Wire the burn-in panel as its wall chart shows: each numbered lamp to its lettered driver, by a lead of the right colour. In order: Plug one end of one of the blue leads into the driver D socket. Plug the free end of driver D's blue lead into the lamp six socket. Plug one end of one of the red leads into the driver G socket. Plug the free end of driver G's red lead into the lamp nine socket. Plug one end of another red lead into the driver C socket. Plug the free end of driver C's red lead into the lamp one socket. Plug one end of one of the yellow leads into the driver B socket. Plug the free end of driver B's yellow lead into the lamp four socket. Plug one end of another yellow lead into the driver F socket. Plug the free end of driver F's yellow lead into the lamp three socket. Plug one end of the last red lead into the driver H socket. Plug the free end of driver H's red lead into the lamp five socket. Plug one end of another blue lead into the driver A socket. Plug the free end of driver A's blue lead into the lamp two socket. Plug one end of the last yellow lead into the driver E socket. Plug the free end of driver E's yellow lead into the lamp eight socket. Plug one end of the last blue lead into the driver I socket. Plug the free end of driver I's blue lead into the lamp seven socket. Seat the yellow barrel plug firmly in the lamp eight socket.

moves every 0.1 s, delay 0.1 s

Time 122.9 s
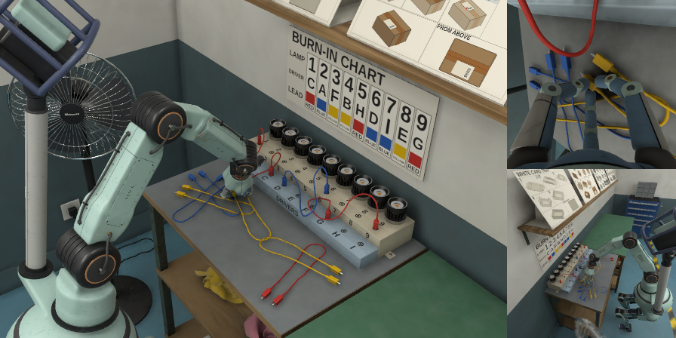C535 R484790626486585550522552417016t500484646i515507646m485507646e444680550

R500499500t500496500i503503500m497504501
R500497500t500498500i502501500m497504501
R500495500i501500500m497504501
R499496502
R499500503i499500500m500499500
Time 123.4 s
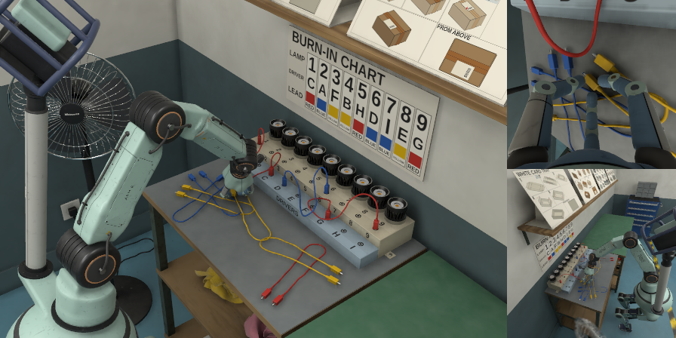C535 R484788626486585550522552417025t500480646i517510647m482512647e443680550

R499504502t500505498i493496497m507495497
R500505501t500501500i499500500m501498499
R500504500t500507498i491495496m509494496
Rt500512494i484491491m516491491
R500500500t500515492i481489488m519489488
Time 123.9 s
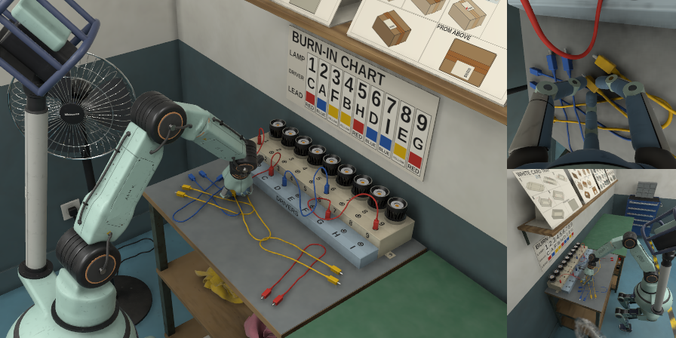C535 R484790627486585550522552417010t500488643i512505644m487505644e444680551

Rt500499503i503504502m497504502
Rt500493505i498503501m502503501
Rt500499501i489498495m511498495
Rt500512493i478489487m522489487
Rt500515491i477489485m523489485
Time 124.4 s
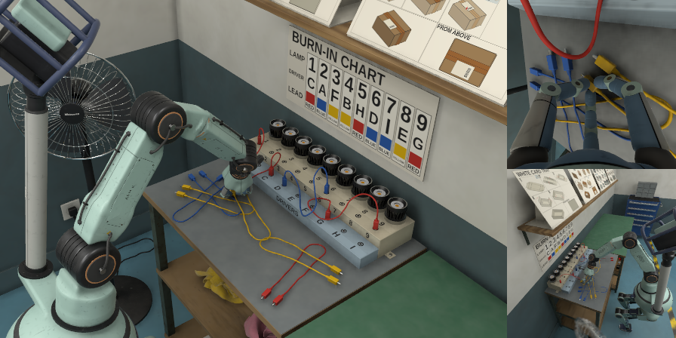C535 R484790627486585550522552417006t500493642i512503645m487504644e444680551

Rt500510494i478491486
Rm522492487
Rt500508496
hold
Rt500507496
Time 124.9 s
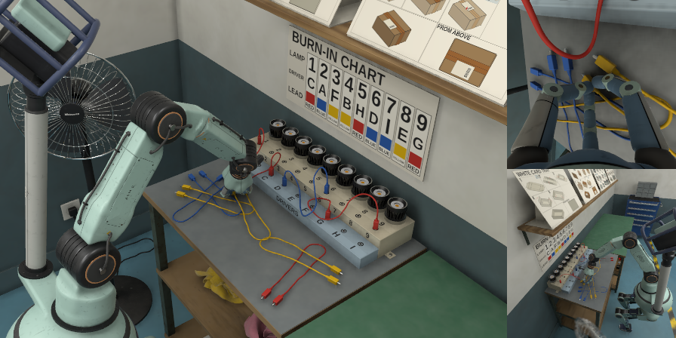C535 R484790627486585550522552417004t500495641i512502644m488503645e444680550

hold
Rt500505497i483494490m517494490
Rt500502499i494498497m506498497
Rt500499500i501501500m499501500
Rt500498500i502501500m498501500
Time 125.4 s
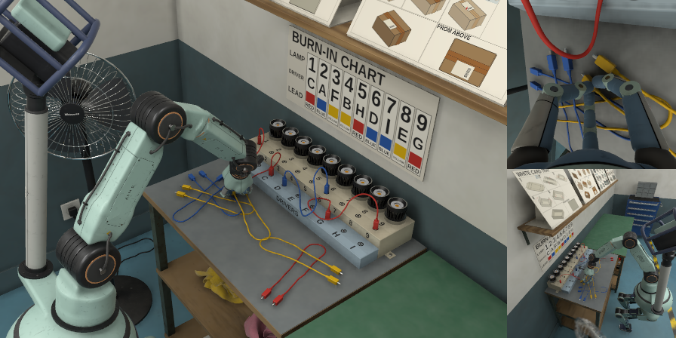C535 R484790627486585550522552417006t500495641i513503645m487504645e444680550

hold
hold
Rt500498501i501501500m499501500
R500497500
R500495500t500498500
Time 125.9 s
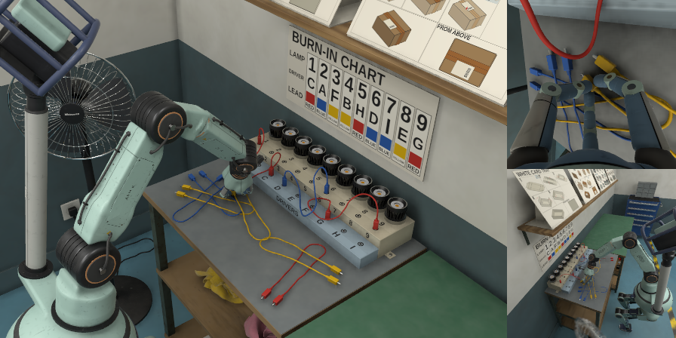C535 R484789627486585550522552417011t500492642i515504645m485505645e443680550

R500496501t500495502i501502501m499502501
R500499502t500494503i500503501m500502501
R499503501t500494503i500503501m500503501
R499505500t500495503i500503501
R500504500
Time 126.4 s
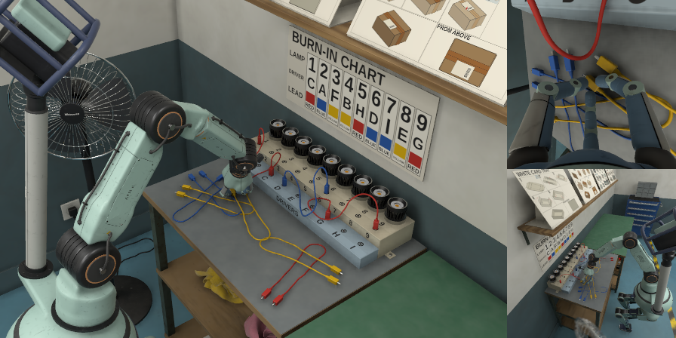C535 R484790627486585550522552417017t500484645i515507646m485507646e443680551

Rm500501501
Rt500499500m500502501
Rt500505500i496498500m504500501
Rm504499500
Rt500505500i496498500m505499500
Rt500505500i500500499m501501500
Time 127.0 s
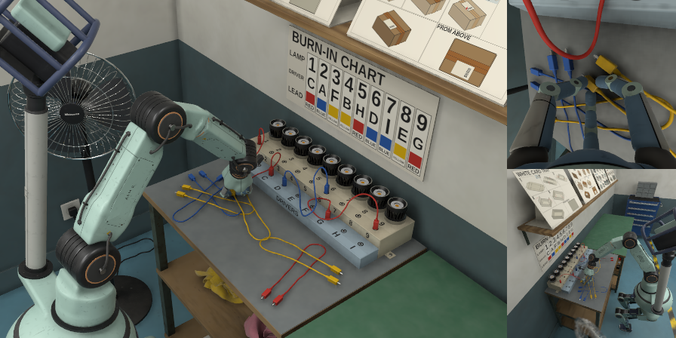C535 R484790627486585550522552417014t500487647i513507647m485507647e444680551

Rt500505500i500501500
Rt500505500
Rt500501499i498499499m503500499
Rt500506497i491495496m510496496
hold
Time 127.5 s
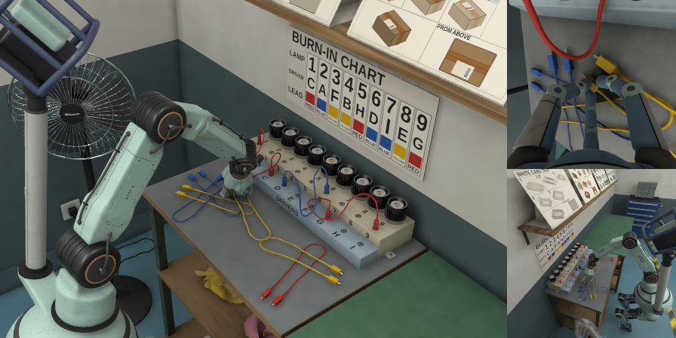C535 R484790627486585550522552417011t500492647i514508647m486507647e444680551

Rt500506497i491495495m510496495
Rt500506497i490495495m511496495
Rt500507496i489494494m512495494
Rt500508496i488494494m513494494
R500500500i487493493m514494493
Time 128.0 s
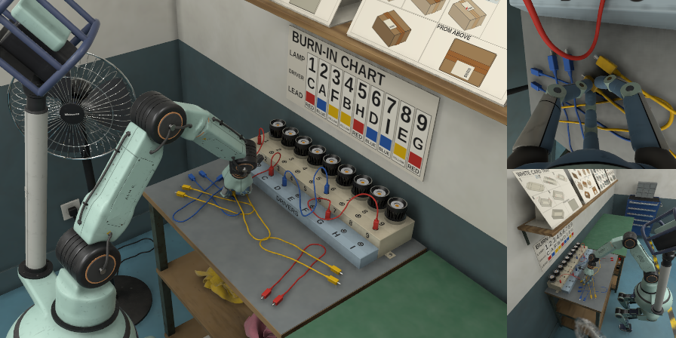C535 R484790627486585550522552418007t500493645i513506646m487506646e444680551

R500498501t500509495i486493492m514494492
R500494501498498497500i485493491m515493491
R501491502495493494500t500509495i484492491m516493491
R501489503493490491500i483492490m517493490
R502488503492489489500t500509495i482491490m518492490
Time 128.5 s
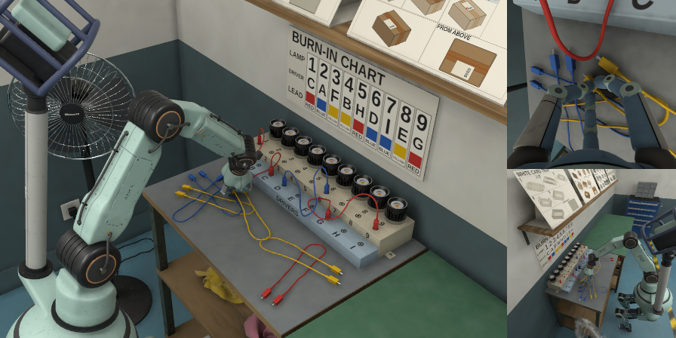C535 R484787628488588545530547417004t500497644i512505646m488505646e441679551

R502486504492488489500i481491488m519491488
R502484505492487489500t500510494i480490488m520491488
R503483507492487489500i479490487m521491487
R504482509492487489500t500511493i478489486m522490486
R505481510491487489500t500512492i477489485m523490485
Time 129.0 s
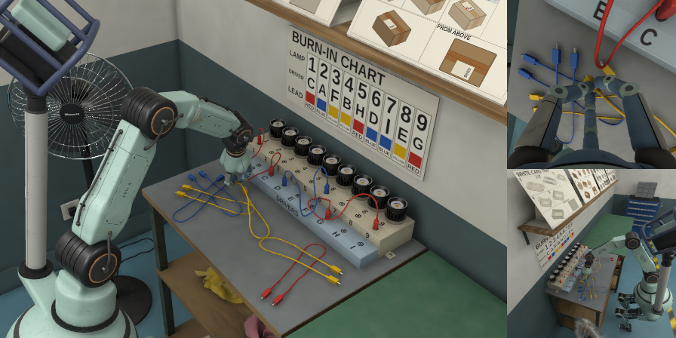C535 R486779630499595530557525422003t500497644i512505646m488504646e437678552

R506481512491488489500t500513492i476489484m524489484
R507482514492488488500
R508483516492487488500
R509486517492487489500
R511488518492488489500
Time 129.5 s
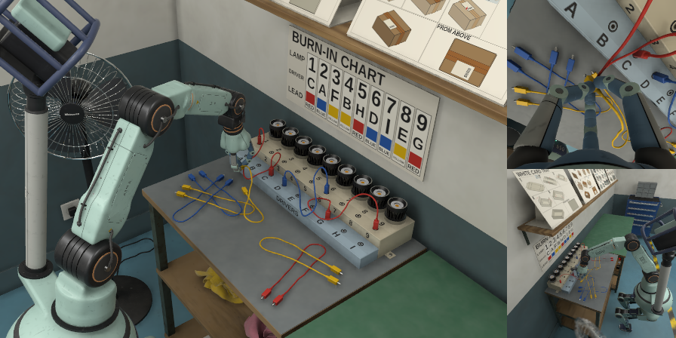C535 R490769637515598516577499436003t500498643i512505646m488504646e436681558

R511490518492488489500
R511492519492487489500
R511497520492487488500
R511501520492487488500
R509504517492488488500
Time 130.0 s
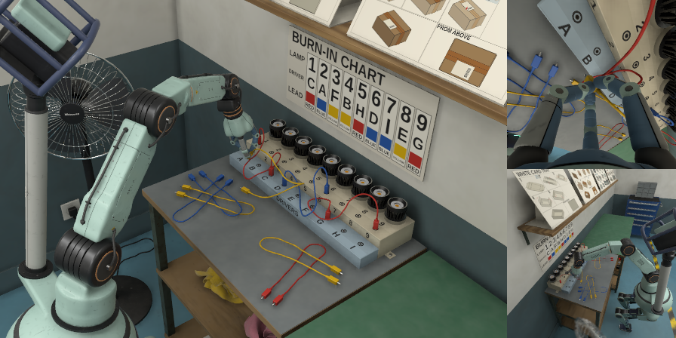C535 R497765647532594507587473458003t500498643i512505646m488504646e437688569

R507507514492488488500m525490483
R506510511492487488500
R505511509492487488500
R503511507492487489500
R501511504492487489500t500512492i476488484m524489484
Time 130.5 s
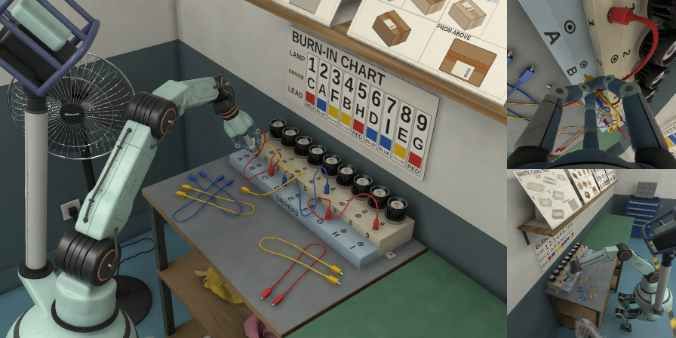C535 R501769653551586502585450485003t500498643i512505646m488504646e435693575

R500510502493489489500
R500508501494491491500
R500505502496494495500
R500502501
R500501500500499499500
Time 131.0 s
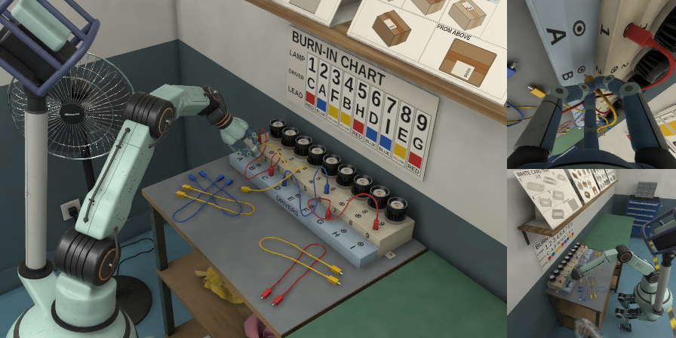C535 R501773655563578503578437504003t500498643i512505646m488504646e433694577

R500500499
hold
hold
R500503500501501498500
R500506499501500497500
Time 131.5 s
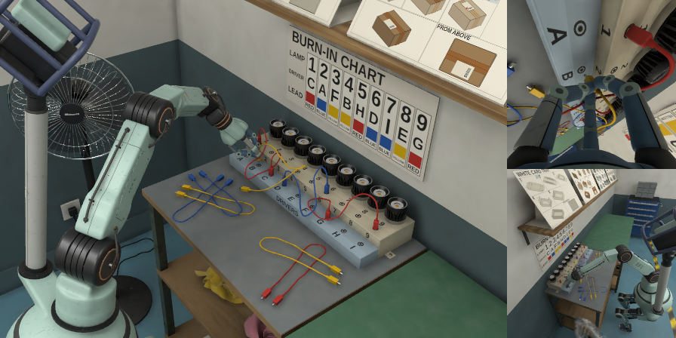C535 R501773654564577504577436504003t500498643i512505646m488504646e433693576

R499507500501500498500
R500506500
R500505500
R500504499
R500504499
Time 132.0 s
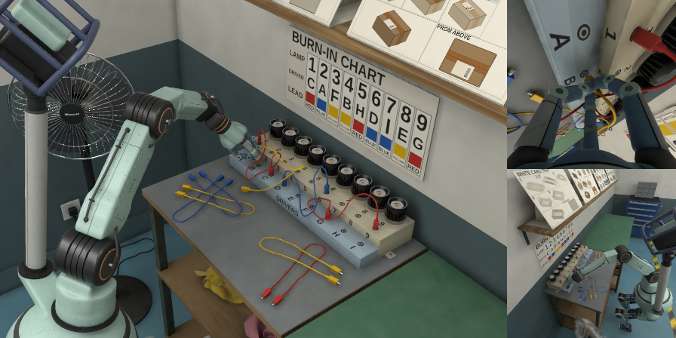C535 R501776654565576504575434503003t500498643i512505646m488504646e433694577

R501504500
hold
hold
R501505500
R501508500500499500500
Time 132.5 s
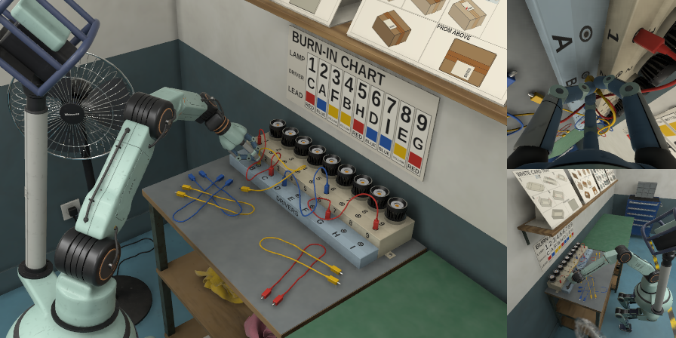C535 R501777654566575504575434503002t500499643i512505646m488504646e433694577

R501510499500493500500
R502512497500487500500
R502513497500484501500
R502512497499485501500
R503510498499491501500
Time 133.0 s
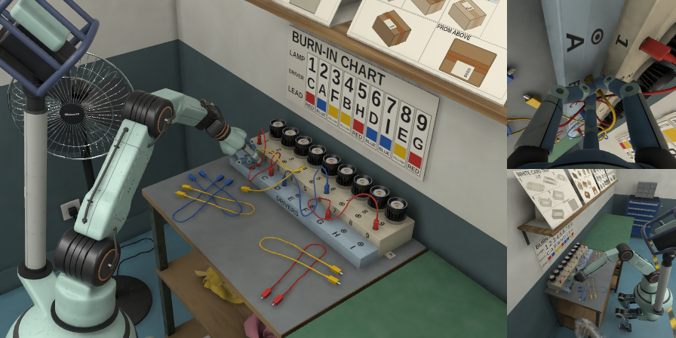C535 R501779654564575517573434517002t500500642i512507646m488506646e434689572

R503509499
R503505499499499501500
R503501499
R503500499
hold
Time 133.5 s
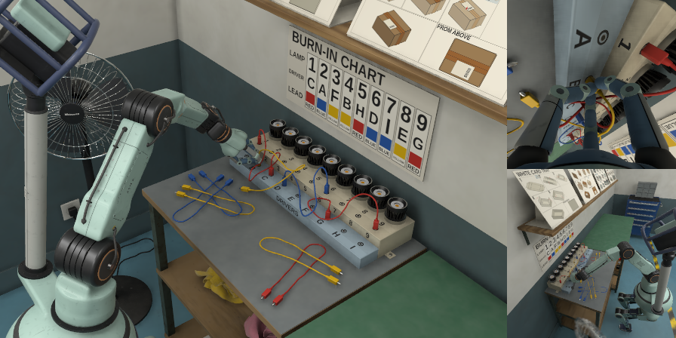C535 R501779654563575520572434522002t500500642i512507646m488504646e434689571

hold
Ri477487484
Rt500504497i482490489m518493489
Rt500492502i494497496m506500497
Rt500484504i503502500m498505500
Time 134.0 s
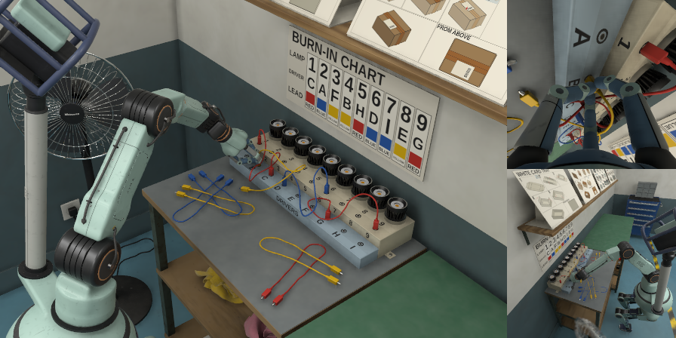C535 R501778654563575520572434522003t500498642i512506646m488504646e434689571

Rt500483504i503503500m496506501
Rt500488503i503503501m496506502
Rt500496501i501503500m497504501
Rm499501500
R499500500t500492501i505503500m495502500
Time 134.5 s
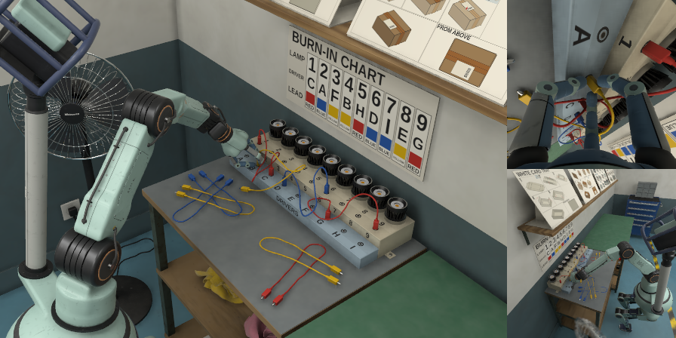C535 R502779654563575520572434522021t500483646i516510646m484510647e434689571

R498496500t500490501
R497491499t500489501
R496486497498496502500t500492501
R495482496497492505500t500499500
R494479492495490507500t500503500
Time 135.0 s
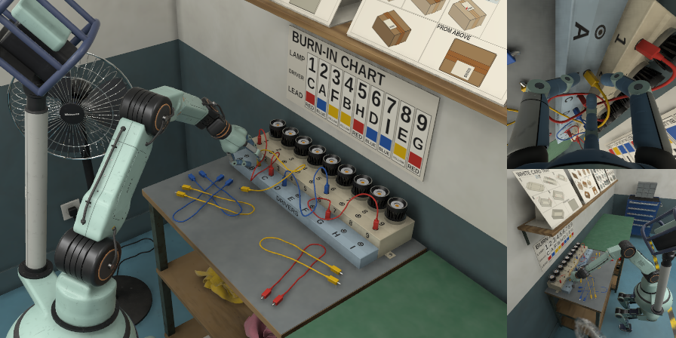C535 R500773652559578522573437527035t500472647i521512647m479512647e433685567

R493478488494488509500t500504500
R492481482493486509500
R491485476493486509500
R492496472493486509500
R493508471493486510500
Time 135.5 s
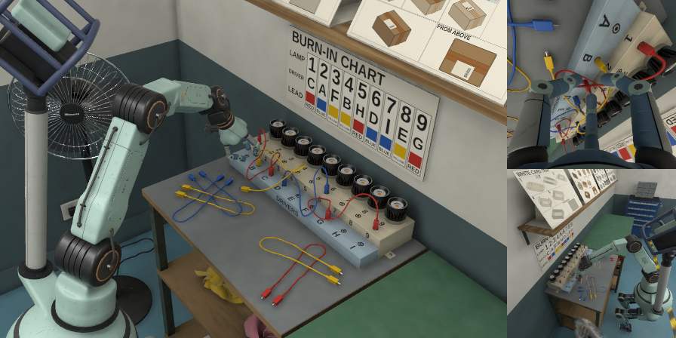C535 R495765642540588524571454553032t500476647i521512647m479512647e432677556

R496517475493487510500
R498520481493487509500
R499521487493486509500
R499519492493486509500
R500517495494488508500
